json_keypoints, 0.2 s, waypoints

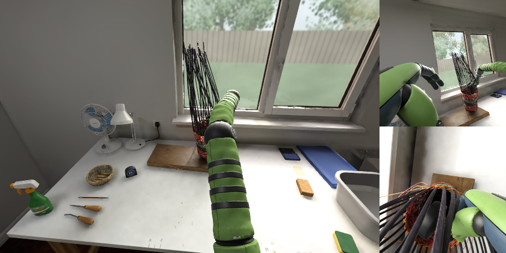R 694 -757 359, 86 22 -46, -37 -34 -86, 0, tips 18 42 147, 14 55 143, 6 37 66. L 666 148 559, -15 -72 -68, -42 67 -61, 118, tips 15 27 141, 23 -110 144, 6 -110 144. Head -40 29. Camera 44 -60 840, 67 -56 -49, -64 -77 0
{"right": {"points": [590.0, -782.9, 413.3, 697.3, -753.5, 367.2, 689.8, -760.2, 349.9], "thumb": [17.6, 41.9, 146.7], "index": [14.1, 54.9, 143.2], "middle": [6.3, 37.3, 65.6]}, "left": {"points": [683.8, 234.2, 640.8, 637.0, 194.1, 516.8, 695.6, 102.0, 601.4], "thumb": [15.1, 27.5, 140.9], "index": [23.1, -110.2, 143.8], "middle": [6.1, -110.3, 143.7]}, "head": [-0.700, 0.506]}

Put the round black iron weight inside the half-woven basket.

{"right": {"points": [590.4, -783.2, 413.7, 697.5, -754.0, 367.1, 690.1, -761.3, 350.0], "thumb": [12.7, 63.1, 141.8], "index": [19.9, 21.8, 124.8], "middle": [6.6, 36.7, 66.2]}, "left": {"points": [683.7, 234.4, 640.8, 636.9, 194.3, 516.8, 695.5, 102.2, 601.4]}}
